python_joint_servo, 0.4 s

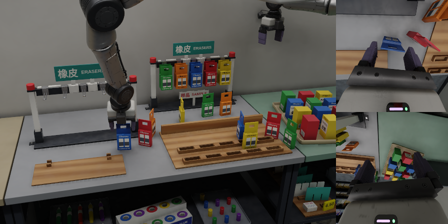R joints 20 49 -38 106 51 -91 32, 431 -329 1155, 0 1 -100, 7 -100 -1, 94. L joints 29 65 -97 85 21 -12 51, 301 459 959, 31 -14 -94, -40 -92 0, 66. Torso joints 719. Base. Camera -835 868 1583, 80 -42 -43, -46 -89 0
right.servo_j([0.355, 0.855, -0.658, 1.851, 0.887, -1.582, 0.562])
right.gripper.move(0.094)
left.servo_j([0.507, 1.141, -1.686, 1.484, 0.359, -0.210, 0.891])
left.gripper.move(0.066)
torso.move(0.719)
base.move(0.000, 0.000, 0.000)

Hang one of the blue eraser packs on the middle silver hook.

left.servo_j([0.485, 1.113, -1.672, 1.438, 0.348, -0.194, 0.895])
